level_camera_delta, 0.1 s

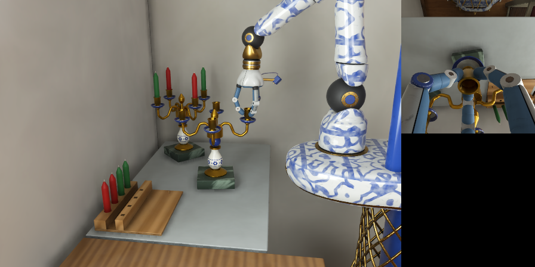R 158 326 1252, -5 100 -2, -65 -5 -76, 20, tips 0 -17 145, 15 9 146, -17 10 146. Base. Camera 1395, -1 30 95, 100 3 0

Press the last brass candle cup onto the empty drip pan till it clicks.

R500513499500500500503t500528482i461480466m537479469 B500500500
